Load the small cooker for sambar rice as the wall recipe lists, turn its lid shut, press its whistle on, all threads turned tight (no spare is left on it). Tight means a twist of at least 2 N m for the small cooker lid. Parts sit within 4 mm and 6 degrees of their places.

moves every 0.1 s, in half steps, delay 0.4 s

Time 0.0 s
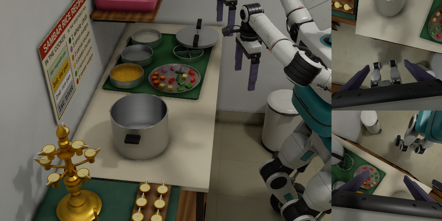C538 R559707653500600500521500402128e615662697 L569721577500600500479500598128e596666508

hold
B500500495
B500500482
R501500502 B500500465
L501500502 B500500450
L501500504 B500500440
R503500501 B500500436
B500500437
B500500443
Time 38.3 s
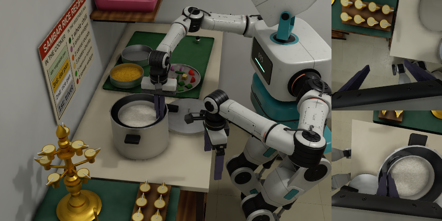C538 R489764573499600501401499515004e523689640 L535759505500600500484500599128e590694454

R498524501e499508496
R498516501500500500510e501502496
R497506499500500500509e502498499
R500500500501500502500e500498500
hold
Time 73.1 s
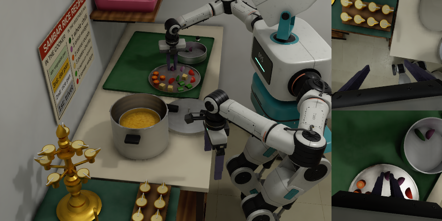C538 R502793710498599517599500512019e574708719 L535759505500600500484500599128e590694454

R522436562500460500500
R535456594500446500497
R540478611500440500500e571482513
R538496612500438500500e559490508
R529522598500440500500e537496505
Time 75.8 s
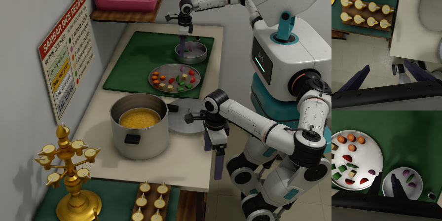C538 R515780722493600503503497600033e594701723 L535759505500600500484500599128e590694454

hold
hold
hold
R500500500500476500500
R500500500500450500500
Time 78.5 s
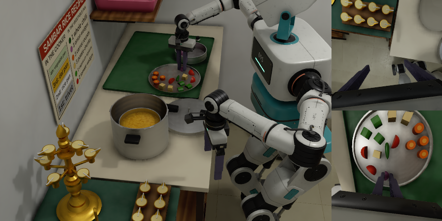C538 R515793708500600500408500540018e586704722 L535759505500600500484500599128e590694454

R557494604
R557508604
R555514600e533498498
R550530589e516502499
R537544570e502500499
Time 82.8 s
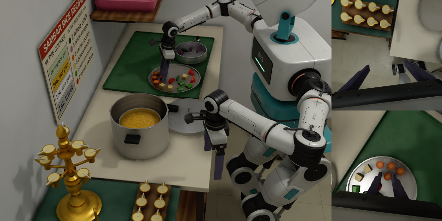C538 R490792687483599496479500598036e569710717 L535759505500600500484500599128e590694454

R500500500500500500497
hold
R500500500500500500497
R500496500
R500472500
R501446502500498500497
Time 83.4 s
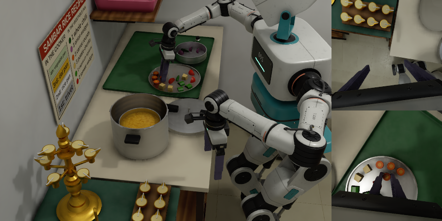C538 R490793687483598496479500598028e569711717 L535759505500600500484500599128e590694454

R513438513500492500500
R528446529500486500500
R548464558500484500500
R565480584500484500500
R568480600500486500500
R559476605499488498500
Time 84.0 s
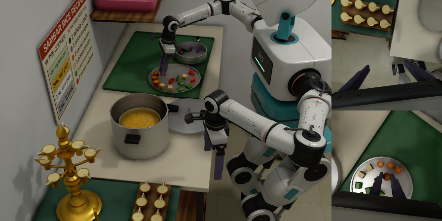C538 R491783688483598496477500597028e572708718 L535759505500600500484500599128e590694454

R550476610499488498500
R544484610500488500500e539492502
R534508598500490500500e523502501
R523536577500490500500
R510556545
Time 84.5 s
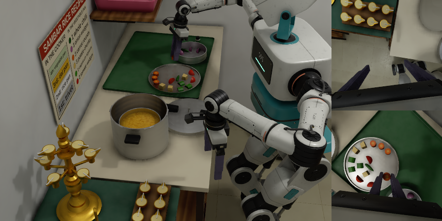C538 R507775711483598494463500593028e592700723 L535759505500600500484500599128e590694454

R503566516502498499500
R501562504
R500550500502500499508
R500528500
R500508500
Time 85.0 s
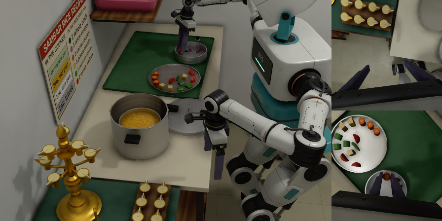C538 R515780734484598491455501589028e597700723 L535759505500600500484500599128e590694454

hold
hold
hold
R503470501
R505444503501502502505
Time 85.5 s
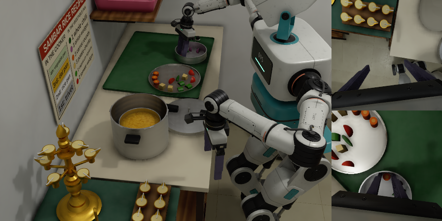C538 R515791735485598492455500589036e594701723 L535759505500600500484500599128e590694454

R499442498502516506500
R489454491503532510500
R474474477505546515500
R458490461506556517500
R447498448504560520500e490508501
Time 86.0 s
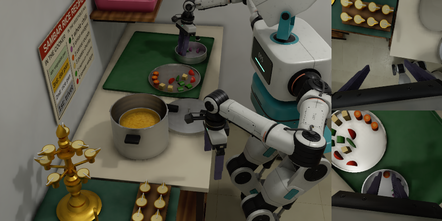C538 R515783735483598493457499590036e597699723 L535759505500600500484500599128e590694454

R440504439504560520500
R439504434506560519500
R440504431506560519500
R439502434505560522500
R442504437505560522500
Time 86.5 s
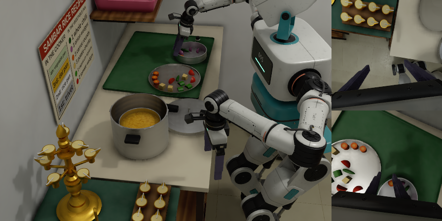C538 R505778725469594510505491599041e600698723 L535759505500600500484500599128e590694454

R445504440506560519500
R451506446506560519500
R464514459506560519500
R474520473506556519500
R485516486504536513500
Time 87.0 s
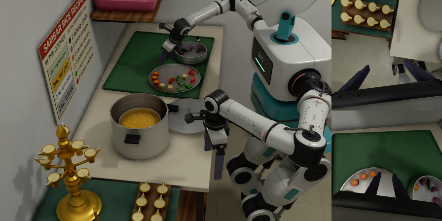C538 R489780707464587535559492580041e580706721 L535759505500600500484500599128e590694454

R496508495502516506500
hold
R500500500
hold
hold
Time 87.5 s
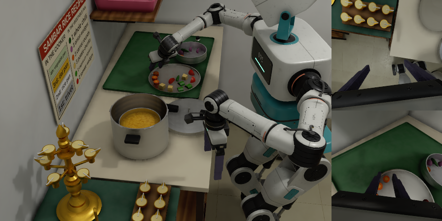C538 R481783698472580554589500546041e557717710 L534759505500600500485500599128e590694454

hold
R501522502500500500497e497498499
R499542503
R496540501
R500528500500498500497
R502514499
R500504500498500501497
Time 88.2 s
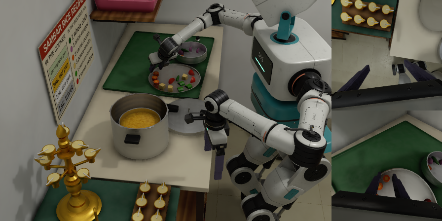C538 R481786698473580554589500545041e556717709 L535759505500600500484500599128e590694454

hold
R500498500500500500497
hold
R500500500500500500497
hold
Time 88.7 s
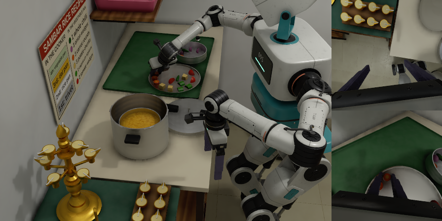C538 R481792699472580553589500545032e556719708 L535759505500600500484500599128e590694454

R500500500500500500497
R501496502
R509470508500506500500
R522442516500512500500
R550444538500516500500
R576460560500522500500
R586476571500522500500
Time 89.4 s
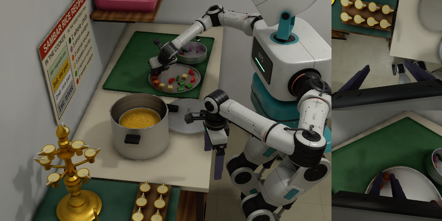C538 R481791699472580554589500546028e556719708 L535759505500600500484500599128e590694454

R589486572499520498500
R590492572499520498500
R588494570500518500497
R590498572502518499500
R590500572501518497500
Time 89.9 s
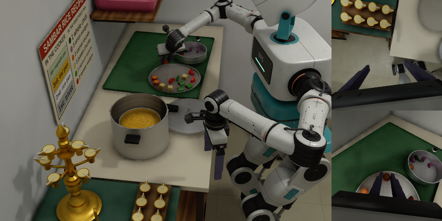C538 R496779711481580557595501531028e568712716 L535759505500600500485500599128e590694454

R590506572499520498500e573468506
R585512569500522500500
R573528556500522500500
R556546543499522498500
R530550522500514500500
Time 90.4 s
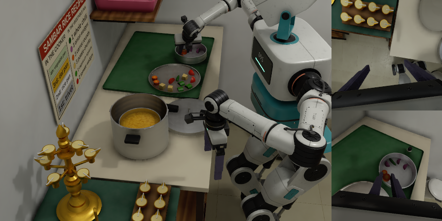C538 R521778731492580560599500514028e590701722 L535759505500600500484500599128e590694454

R508544506500504500508
R500524500
hold
R500500500
hold
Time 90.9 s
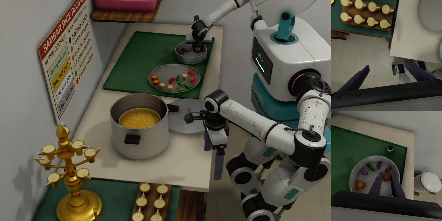C538 R538787745503580560600500495028e599696723 L535759505500600500484500599128e590694454

hold
R497466497500498500505
R490434489500494500500
R460442460500480500500
R430468432500468500500
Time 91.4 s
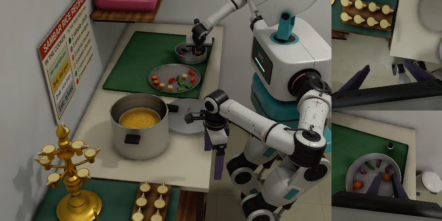C538 R538790745503580560600500495036e598697723 L535759505500600500484500599128e590694454

R413486419500466500500
R410496416500468500500
R410500416500470500500
R410502416500472500500
R408502416500472500500
